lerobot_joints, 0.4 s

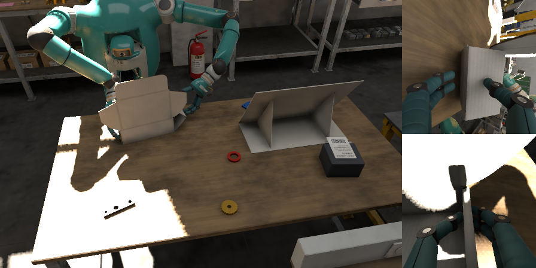R joints 110 41 -120 112 -147 65 32, 554 -114 33, 75 -7 -66, -2 -100 9, 5, tips 0 -16 144, 12 6 147, -12 6 147. L joints 64 76 -67 99 -41 36 -79, 502 172 73, 23 -80 -56, 2 -57 82, 52, tips 0 35 145, 12 -33 147, -12 -34 146. Torso joints 470. Base. Camera 1597 -117 902, -71 24 -66, 33 94 0
{"right_j1.pos": 109.9, "right_j2.pos": 41.0, "right_j3.pos": -120.0, "right_j4.pos": 111.8, "right_j5.pos": -147.2, "right_j6.pos": 65.4, "right_j7.pos": 31.9, "right_grip.pos": 4, "right_thumb_x.pos": 0.0, "right_thumb_y.pos": -16.3, "right_thumb_z.pos": 144.4, "right_index_x.pos": 11.5, "right_index_y.pos": 6.4, "right_index_z.pos": 147.0, "right_middle_x.pos": -11.5, "right_middle_y.pos": 5.9, "right_middle_z.pos": 146.6, "left_j1.pos": 63.9, "left_j2.pos": 75.9, "left_j3.pos": -67.1, "left_j4.pos": 99.2, "left_j5.pos": -41.3, "left_j6.pos": 36.1, "left_j7.pos": -79.1, "left_grip.pos": 41, "left_thumb_x.pos": 0.0, "left_thumb_y.pos": 35.3, "left_thumb_z.pos": 145.5, "left_index_x.pos": 11.5, "left_index_y.pos": -33.3, "left_index_z.pos": 146.6, "left_middle_x.pos": -11.5, "left_middle_y.pos": -33.5, "left_middle_z.pos": 146.3, "t1.pos": 470.2, "forward.pos": 0.0, "left.pos": 0.0, "turn_left.pos": 0.0}

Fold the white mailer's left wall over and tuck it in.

{"right_j1.pos": 107.3, "right_j2.pos": 39.0, "right_j3.pos": -121.1, "right_j4.pos": 110.7, "right_j5.pos": -152.7, "right_j6.pos": 69.3, "right_j7.pos": 35.4, "right_grip.pos": 0, "right_thumb_x.pos": 0.0, "right_thumb_y.pos": -12.9, "right_thumb_z.pos": 143.3, "right_index_x.pos": 11.5, "right_index_y.pos": -0.1, "right_index_z.pos": 144.4, "right_middle_x.pos": -11.5, "right_middle_y.pos": 0.3, "right_middle_z.pos": 145.0, "left_j1.pos": 73.0, "left_j2.pos": 73.8, "left_j3.pos": -72.2, "left_j4.pos": 103.5, "left_j5.pos": -48.6, "left_j6.pos": 31.6, "left_j7.pos": -66.1, "left_grip.pos": 41, "left_thumb_x.pos": 0.0, "left_thumb_y.pos": 35.9, "left_thumb_z.pos": 145.7, "left_index_x.pos": 11.5, "left_index_y.pos": -33.5, "left_index_z.pos": 146.2, "left_middle_x.pos": -11.5, "left_middle_y.pos": -33.8, "left_middle_z.pos": 146.3, "t1.pos": 468.7, "forward.pos": 0.0, "left.pos": 0.0, "turn_left.pos": 0.0}
